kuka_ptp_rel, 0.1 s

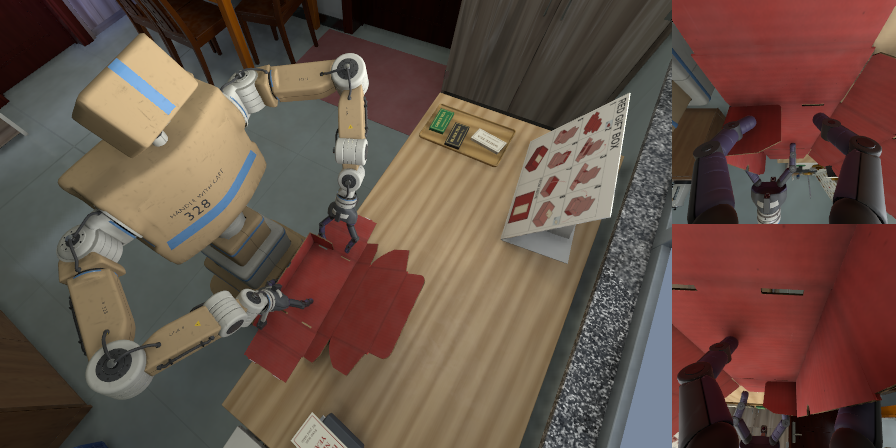R joints 94 31 -108 108 -46 3 -17, 370 -82 16, 0 47 -88, -100 -4 -2, 105, tips 0 -62 146, 0 60 147. L joints 103 35 -117 105 -36 12 -14, 404 111 42, 3 -53 -85, 100 6 -1, 67, tips 0 42 146, 0 -41 147. Torso joints 415. Base. Camera 701 -179 962, -32 33 -89, 83 54 -10

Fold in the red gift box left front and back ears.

R: PTP_REL {A1 0.01, A2 0.00, A3 0.01, A4 0.05, A5 -0.01, A6 -0.03, A7 0.03}
R: GRIP(103.4)
R: SET_index({index_x 0.0, index_y 0.9, index_z 0.0})
L: PTP_REL {A1 0.03, A2 0.77, A3 -0.18, A4 -0.06, A5 0.04, A6 0.78, A7 -1.24}
L: GRIP(87.7)
L: SET_index({index_x 0.0, index_y -1.5, index_z 0.1})
